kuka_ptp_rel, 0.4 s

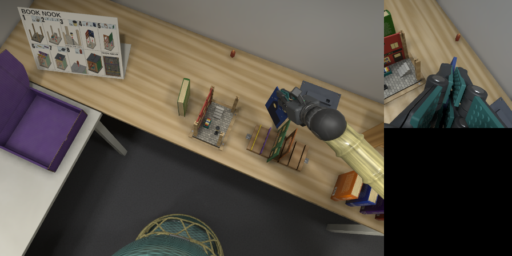R joints 89 68 95 126 74 53 26, 710 -208 389, 54 41 -73, 60 -80 0, 3. Torso joints 764. Base. Camera 251 -23 1332, 28 8 -96, 27 -96 0

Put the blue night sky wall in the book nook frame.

PTP_REL {A1 -0.72, A2 -10.98, A3 1.17, A4 -9.68, A5 16.88, A6 -1.55, A7 -25.92}
GRIP(0.0)
SET_torso({t1 -4.4})
